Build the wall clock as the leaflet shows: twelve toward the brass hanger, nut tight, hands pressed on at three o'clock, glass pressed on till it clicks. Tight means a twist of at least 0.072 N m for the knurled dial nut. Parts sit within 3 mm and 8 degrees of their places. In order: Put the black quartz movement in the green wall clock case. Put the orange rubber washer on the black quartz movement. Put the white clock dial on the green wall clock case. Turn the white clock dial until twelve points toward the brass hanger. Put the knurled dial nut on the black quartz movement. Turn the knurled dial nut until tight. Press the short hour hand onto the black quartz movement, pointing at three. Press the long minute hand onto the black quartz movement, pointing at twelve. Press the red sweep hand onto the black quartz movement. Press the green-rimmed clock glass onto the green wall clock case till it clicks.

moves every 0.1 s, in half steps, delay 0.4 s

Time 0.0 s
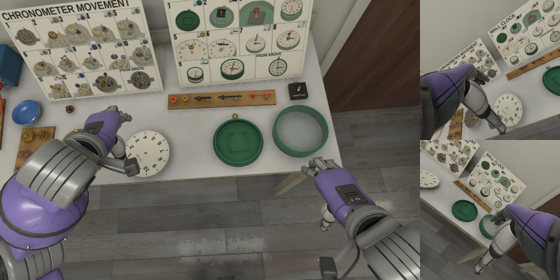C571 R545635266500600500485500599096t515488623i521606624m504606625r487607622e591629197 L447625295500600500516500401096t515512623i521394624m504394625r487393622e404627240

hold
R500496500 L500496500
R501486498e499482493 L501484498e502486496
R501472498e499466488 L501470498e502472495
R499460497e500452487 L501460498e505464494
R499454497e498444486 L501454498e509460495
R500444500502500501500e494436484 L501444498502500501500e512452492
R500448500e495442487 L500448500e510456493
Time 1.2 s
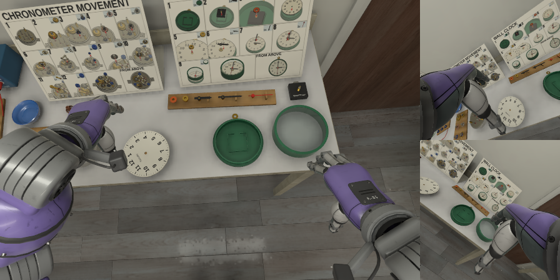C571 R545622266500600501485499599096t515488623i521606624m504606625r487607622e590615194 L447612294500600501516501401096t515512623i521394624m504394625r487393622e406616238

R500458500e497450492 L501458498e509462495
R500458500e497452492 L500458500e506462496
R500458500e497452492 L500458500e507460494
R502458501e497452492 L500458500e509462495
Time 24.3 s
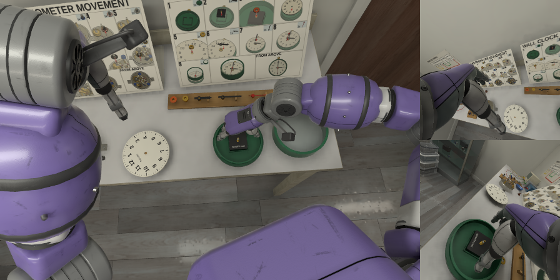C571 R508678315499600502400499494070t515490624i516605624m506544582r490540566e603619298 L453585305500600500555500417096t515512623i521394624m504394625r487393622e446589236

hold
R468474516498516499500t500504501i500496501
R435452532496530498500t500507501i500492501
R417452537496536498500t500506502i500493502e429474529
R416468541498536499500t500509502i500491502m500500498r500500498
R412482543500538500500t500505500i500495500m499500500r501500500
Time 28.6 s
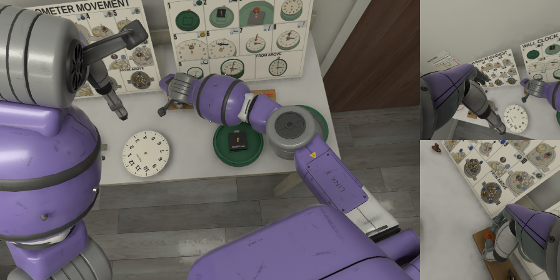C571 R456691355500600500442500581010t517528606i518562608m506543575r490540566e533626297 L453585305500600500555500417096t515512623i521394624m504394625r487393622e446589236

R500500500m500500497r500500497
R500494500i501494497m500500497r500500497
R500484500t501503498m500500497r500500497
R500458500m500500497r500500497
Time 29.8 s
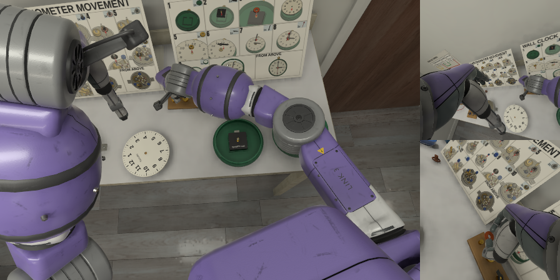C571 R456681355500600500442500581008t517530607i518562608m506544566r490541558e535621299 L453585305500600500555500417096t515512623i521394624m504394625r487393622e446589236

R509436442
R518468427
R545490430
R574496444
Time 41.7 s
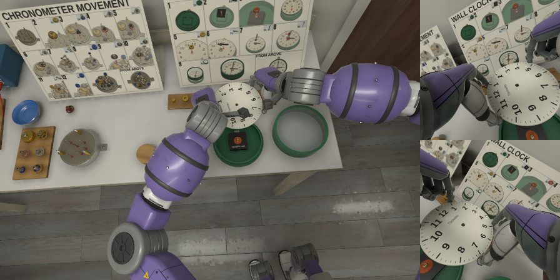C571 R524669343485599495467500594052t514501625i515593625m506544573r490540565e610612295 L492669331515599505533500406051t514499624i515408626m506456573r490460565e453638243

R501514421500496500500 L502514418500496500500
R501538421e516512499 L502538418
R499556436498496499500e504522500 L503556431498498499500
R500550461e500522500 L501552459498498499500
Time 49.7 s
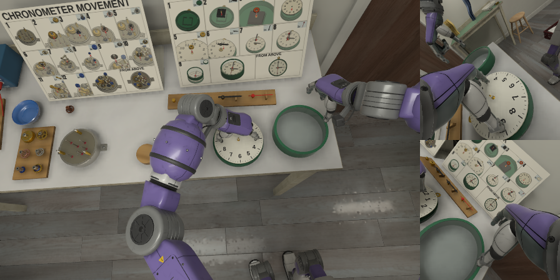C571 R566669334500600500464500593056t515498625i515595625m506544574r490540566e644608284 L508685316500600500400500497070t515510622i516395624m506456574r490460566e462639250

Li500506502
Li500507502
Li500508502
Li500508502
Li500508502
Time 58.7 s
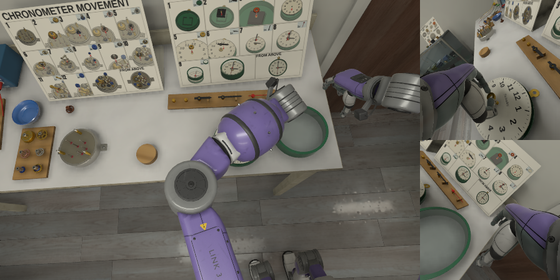C571 R578669337500600500464500593056t515498625i515595625m506544574r490540566e653609279 L508681315499600501597501523006t518469607i518440608m506455563r490458556e483618268

L498506499
L496508498e500494500
L498510499e504490502
L500510500e505492502
L500512500
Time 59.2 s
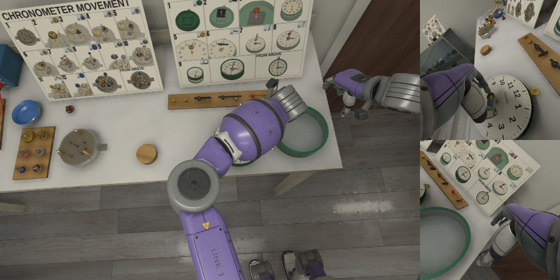C571 R578669337500600500464500593056t515498625i515595625m506544574r490540566e653609279 L508682315500600500597500525006t518469607i518440608m506455563r490458556e484618268

L500508500
L500510500
L498512499
L500512500
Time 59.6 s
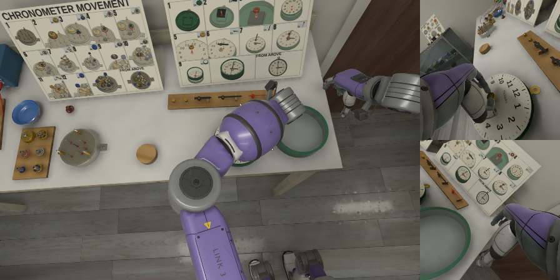C571 R578669337500600500464500593056t515498625i515595625m506544574r490540566e653609279 L508684315500600500597500525006t518469607i518440608m506455563r490458556e484617268

L500512500
L500498500
hold
Lt499496497r500499500
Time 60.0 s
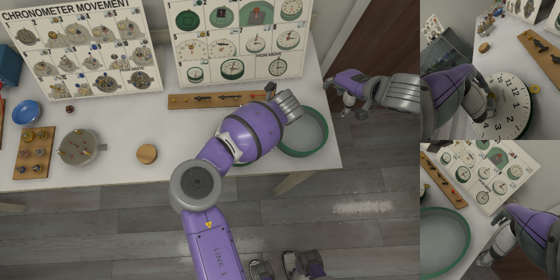C571 R578669337500600500464500593056t515498625i515595625m506544574r490540566e653609279 L508686314500600500597500525006t518469607i518440608m506455563r490458556e485618268

hold
L500500500
hold
hold
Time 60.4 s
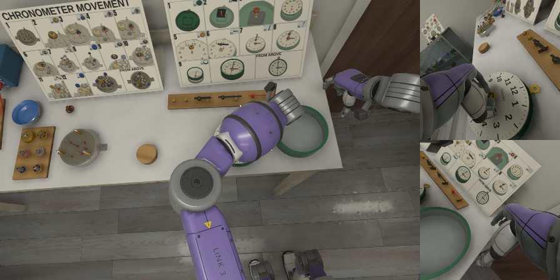C571 R578669337500600500464500593056t515498625i515595625m506544574r490540566e653609279 L508686315500600500597500524006t518469607i518440608m506455563r490458556e485618268

L500496500
L500492500
hold
Lt499497498i501506497
Lt499499499i501504498
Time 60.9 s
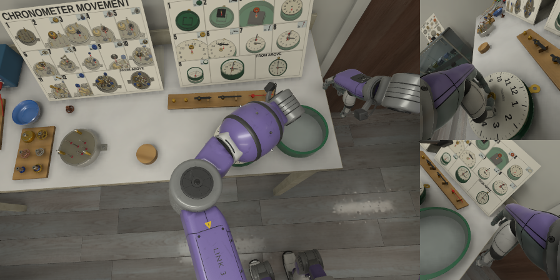C571 R578669337500600500464500593056t515498625i515595625m506544574r490540566e653609279 L508686315500600500597500525006t518468607i518440609m506455563r490457556e485618268

Lm500500502r500501502
Lm500500503r500501503
L500498500r500501503
Lm500501502r500501502
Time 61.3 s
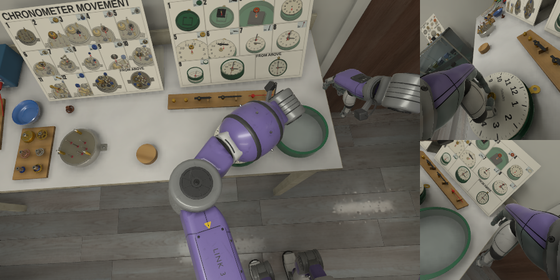C571 R578669337500600500464500593056t515498625i515595625m506544574r490540566e653609279 L508685315500600500597500524006t518468607i518440609m506455563r490457556e484618268

hold
L499500502
hold
L501500503
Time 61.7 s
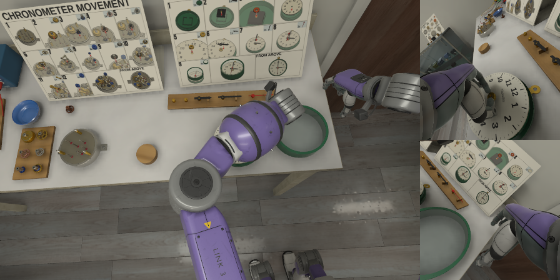C571 R578669337500600500464500593056t515498625i515595625m506544574r490540566e653609279 L508685315500600500597500525006t517469607i518440609m506455566r490458559e484618268

L501502503
hold
L500504500
L500506500
L501506498
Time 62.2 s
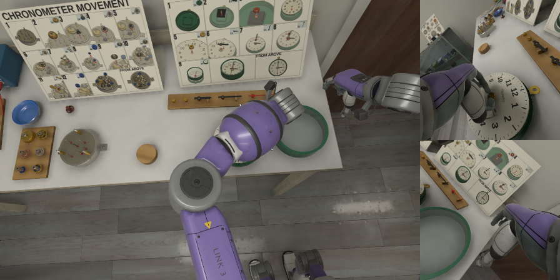C571 R578669337500600500464500593056t515498625i515595625m506544574r490540566e653609279 L508685315500600500597500525005t517469607i518440609m506456567r490459559e485618268

L501506498i501505497m500500501r500500501
hold
L502504501t500498499i501506497m500499499r500500499
Lm500499498r500499498
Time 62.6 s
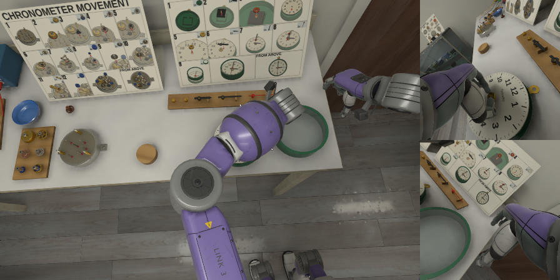C571 R578669337500600500464500593056t515498625i515595625m506544574r490540566e653609279 L508686315500600500597500525005t517468606i518439609m506456567r490459559e485618268

Lt500497498i501507496m500500497r500499497
Lm500500497
Lr500499498
Lm500499498
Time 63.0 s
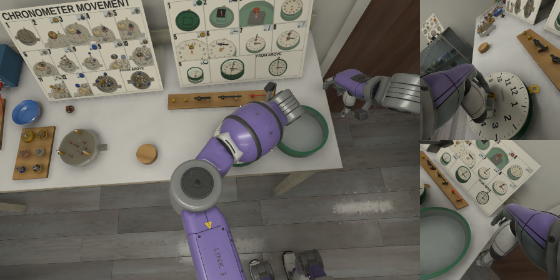C571 R578669337500600500464500593056t515498625i515595625m506544574r490540566e653609279 L508686315500600500597500525006t517468606i518439609m506456567r490459559e485619268

L500502500
L498500499
L498498499
hold
L497498501
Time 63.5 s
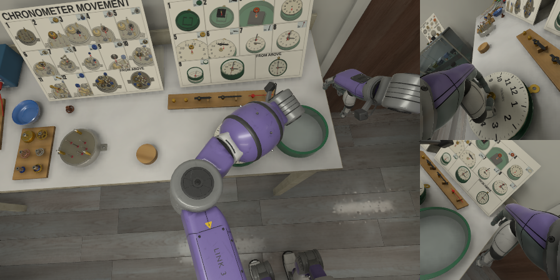C571 R578669337500600500464500593056t515498625i515595625m506544574r490540566e653609279 L508686315500600500597500525006t517468606i518439609m506455563r490457556e485619268

hold
L497500501
L498502499
L498504499
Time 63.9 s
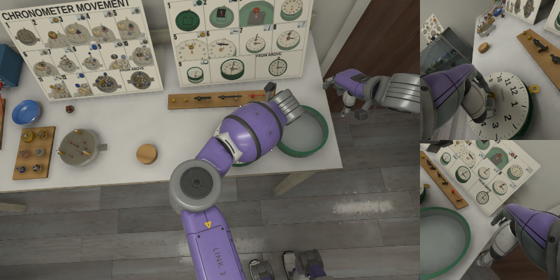C571 R578669337500600500464500593056t515498625i515595625m506544574r490540566e653609279 L508686315500600500597500524006t517468606i518439608m506455563r490457556e484619268

L500506500
L502506501
L504504502
L504504502
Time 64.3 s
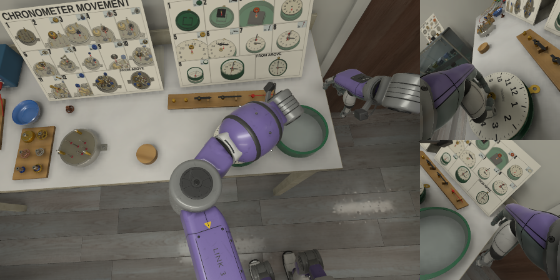C571 R578669337500600500464500593056t515498625i515595625m506544574r490540566e653609279 L508686315500600500597500524006t517468606i518439608m506455563r490457556e484619268

hold
hold
L499504502500546500500t500496498i501508497
L497502503500592500500e447468480
L495502502498612499500
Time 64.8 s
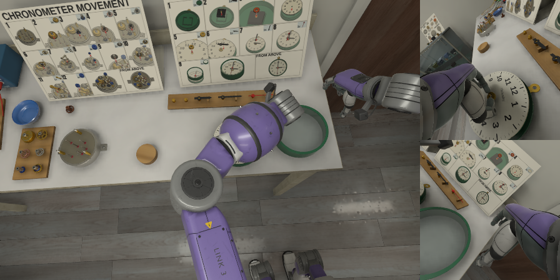C571 R578669337500600500464500593056t515498625i515595625m506544574r490540566e653609279 L508687315500600500597500525006t517468607i518439608m506455563r490457556e485619268

L497502503498610499500t501495497i502508496e431466464
L499502502500610500500
L499502502500612500500e425476448
L501502503500614500500
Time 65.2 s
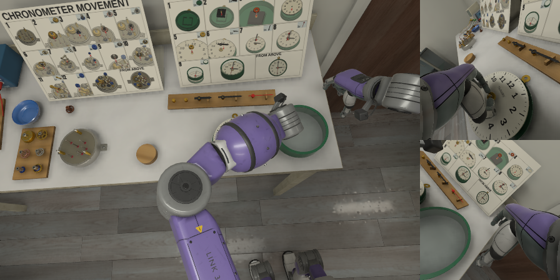C571 R578669337500600500464500593056t515498625i515595625m506544574r490540566e653609279 L507687315500600500598501482006t517469607i518440608m506455563r490457556e479616266

L501502503500612500500e434482442
L502502501500612500500
L502504501498608499500e464476459
L502502501499584497500
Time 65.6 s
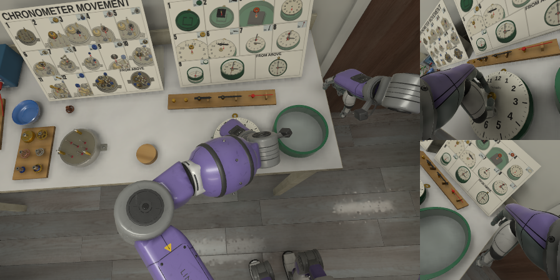C571 R578669337500600500464500593056t515498625i515595625m506544574r490540566e653609279 L507687316499600500554500416006t518469607i519440608m506455563r490457556e464610257

L503502499501556498500e502472496
Re500500500 L503502499501544498500e513464506
L503502499500540500500
L500502500500538500500
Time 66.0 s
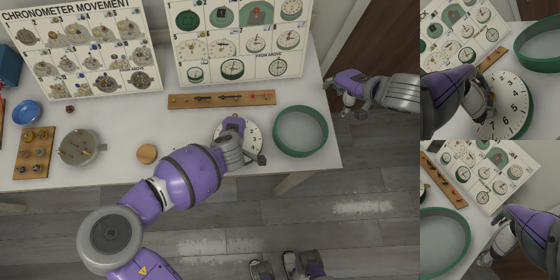C571 R578669337500600500464500593056t515498625i515595625m506544574r490540566e653609279 L507687316499600499478499402006t518468607i519439608m506455563r490457556e453605247

L499502502500540500500e496516500
L501502503500544500500
L501502503500548500500e472586485
L500502500500548500500
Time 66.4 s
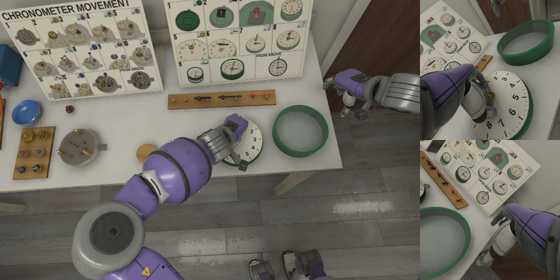C571 R578669337500600500464500593056t515498625i515595625m506544574r490540566e653609279 L508687316500600500448500415006t517468607i519439608m506455563r490457556e455598247

L500502500500552500500e496576498
L500502500499572502500e517580516
L500504500500596500500
L503504499500608500500
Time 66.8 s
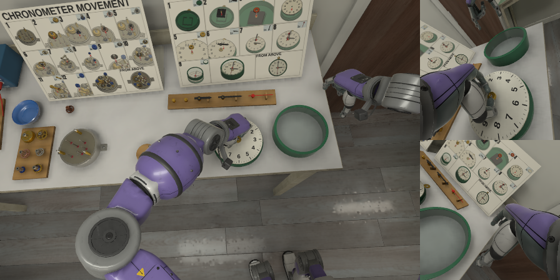C571 R578669337500600500464500593056t515498625i515595625m506544574r490540566e653609279 L508687316500600500423500436006t518468607i519439608m506455563r490457556e452607246

L503504499500608500500
L501502498498572499500e565506550
L499502497497530501500
hold
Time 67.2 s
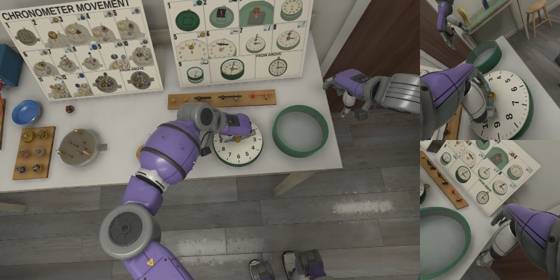C571 R578669337500600500464500593056t515498625i515595625m506544574r490540566e653609279 L508687316500600501401500489006t518468607i519439608m506455563r490457556e455622249

L498502499
hold
Lt500496498i500506498
Lt500498499i500502499
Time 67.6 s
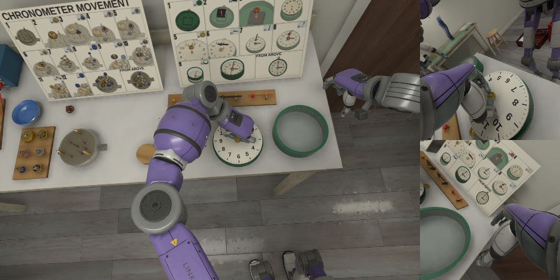C571 R578669338500600500464500593056t515498625i515595625m506544574r490540566e653609279 L509687316501600500405501532006t518468607i519439608m506455563r490457556e467625259

Lt500501500i500499500
Lt500502500
Lt500503500i500498500
Lt500503500i500497500
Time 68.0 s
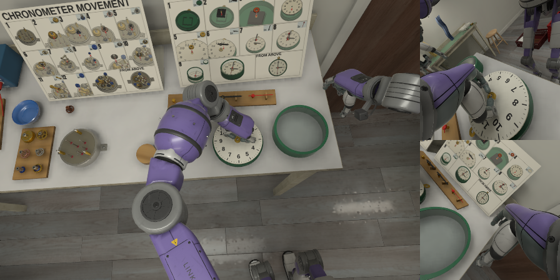C571 R578669337500600500464500593056t515498625i515595625m506544574r490540566e653609279 L509687316501600500405501532006t517468607i518439608m506455563r490457556e468625259

Lt500505500i500493500m500500501r500500501
Lt500503500i499494500m500501505r500502505
Lm500501506r500501505
Li499499500m500500506r500501505
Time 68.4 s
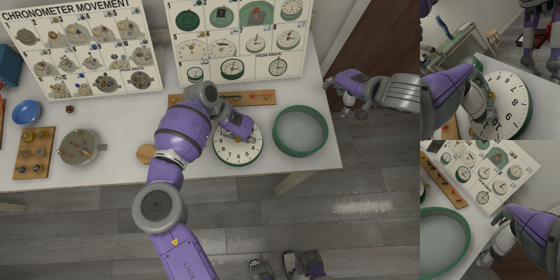C571 R578669337500600500464500593056t515498625i515595625m506544574r490540566e653609279 L509687316500600500405500531009t517471607i519438608m506455563r490457556e468625259

L500500500500496500500m500500506r500501505
L500500500502464501500m500501505
L498500499502424501500m500501504r500501503
L496498498501404498500e423482437
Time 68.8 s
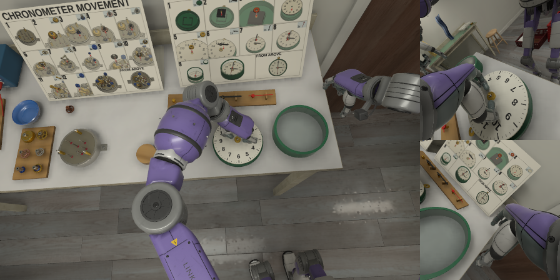C571 R578669337500600500464500593056t515498625i515595625m506544574r490540566e653609279 L508687316500600500405500531015t517474607i518432608m506456568r490458561e468625259

L496498498501400498500
L498498499501410498500e453462454
L500498500502424496500e474450475
L498498499501432498500
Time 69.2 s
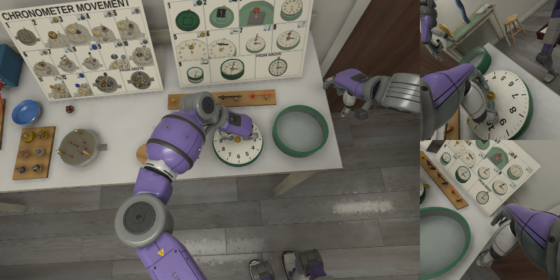C571 R578669337500600500464500593056t515498625i515595625m506544574r490540566e653609279 L508687316499600500400499496015t517474607i517432608m506457574r490460565e461625254

L499498497501438498500
L499500497501442498500e505452502
L501500498499444497500
L501500498498440499500
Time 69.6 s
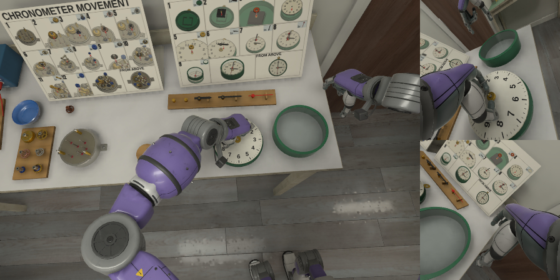C571 R578669337500600500464500593056t515498625i515595625m506544574r490540566e653609279 L508687316499600500422499438015t517474607i517432608m506457574r490460566e451616244

L499502497500426500500
L497500501502414501500
L499498502502408501500e527522532
L500498500500402500500
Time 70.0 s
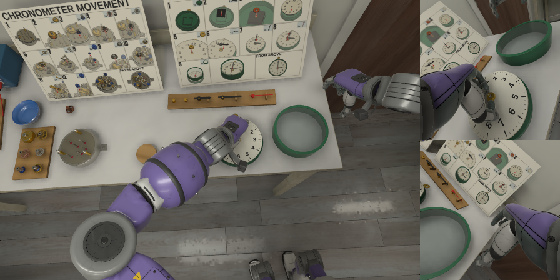C571 R578669337500600500464500593056t515498625i515595625m506544574r490540566e653609279 L508687316500600499454500411015t517474607i517432608m506457574r490460566e451607244

L501500498500398500500e553516553
L499502497499398502500
L501500498499396502500e571518556
L502502496497398501500
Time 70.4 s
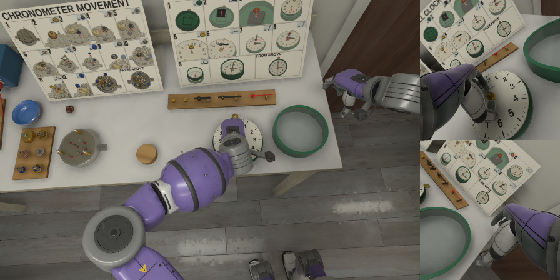C571 R578669337500600500464500593056t515498625i515595625m506544574r490540566e653609279 L507687315500600500516500401015t517474607i517432608m506457574r490460566e453612247

L502502496497400501500e570524543
L504502495497402501500e570520539
L504504495497400501500e572498535
L503506497497406501500t500497500i500503500e569494531
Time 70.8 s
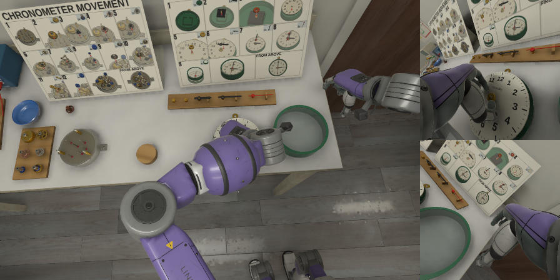C571 R578669337500600500464500593056t515498625i515595625m506544574r490540566e653609279 L507687315501600501579500439015t517474607i517432608m506457574r490460566e465616258

L502500501499440502500t500495500i500505500
Li500505500
L501500498500498500500i501505500
L501500498t500503500i501505500
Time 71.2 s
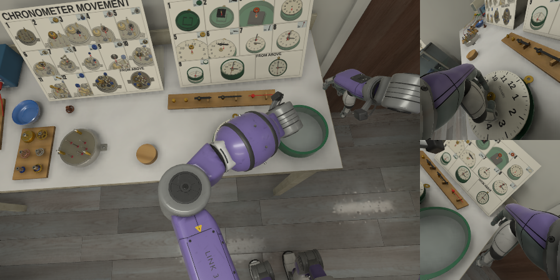C571 R578669337500600500464500593056t515498625i515595625m506544574r490540566e653609279 L508687314500600500600500508015t517474607i517432608m506457574r490460566e480619266

Li501505500
Li500505500
Lt500498499i500501499
Lt500495498i500503497m500500498r500500499
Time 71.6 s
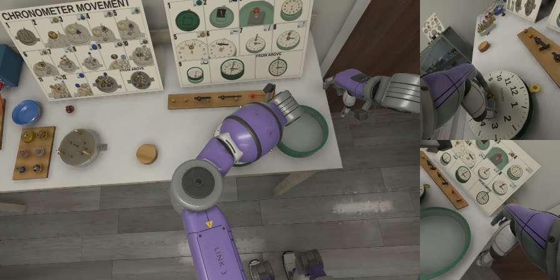C571 R578669337500600500464500593056t515498625i515595625m506544574r490540566e653609279 L508688314500600500597500526008t518470607i518438608m506457574r490460566e485619268

Lt501493498i501504497m500500497r500500497
L500500500500508500500t500497499i500503499m500500497
L497502501500546500500t500497499i501504499m500500497r500500497
L497502503500586500500i501505498m500500497r500500497e452470480
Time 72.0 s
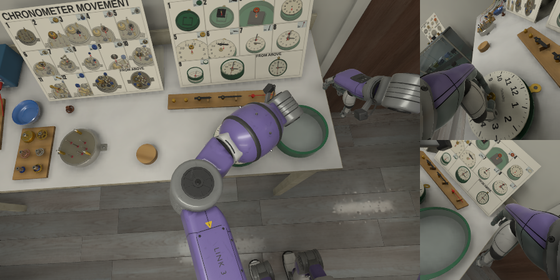C571 R578669337500600500464500593056t515498625i515595625m506544574r490540566e653609279 L508688314500600500597500525008t517472606i518441608m506457574r490460566e485619268

L497502503500608500500m500500497
L497502503500612500500m500500497r500499498e429466463
L497502503500612500500m500499498
L498502504500610500500e425474448
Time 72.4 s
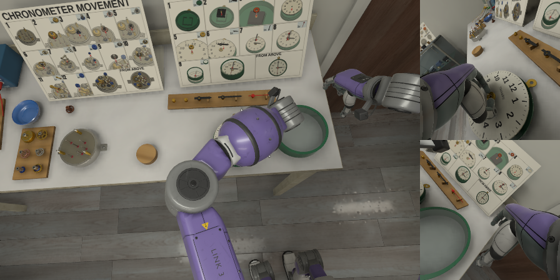C571 R578669337500600500464500593056t515498625i515595625m506544574r490540566e653609279 L508687314500600500600500503006t518469606i518440608m506457570r490460562e483618268

L499502502500612500500
L499504502500612500500e433482441
L501504503498612499500
L502504501498606499500e466476463
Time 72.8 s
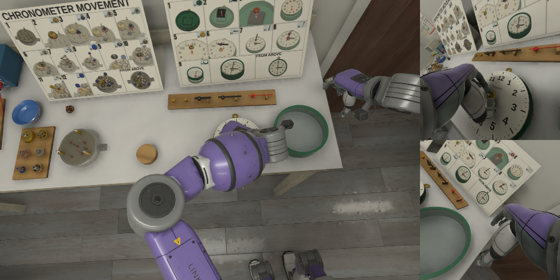C571 R578669337500600500464500593056t515498625i515595625m506544574r490540566e653609279 L507687315499600500570500429006t517469607i518440608m506456567r490459560e468611260

L502504501501580498500
L501502498501554498500e497474492
Re500498500 L501504498499542497500e513464506
L500504500498538499500
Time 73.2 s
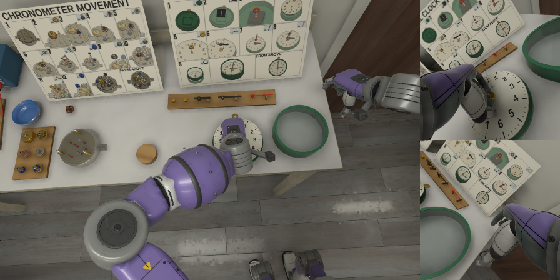C571 R578669337500600500464500593056t515498625i515595625m506544574r490540566e653609279 L507687316499600499496499400006t517469606i518439608m506456567r490459560e455607249

L500502500500536500500e517474510
L499504502500536500500e498508499
L501504503500540500500
L501504503500542500500e470578484
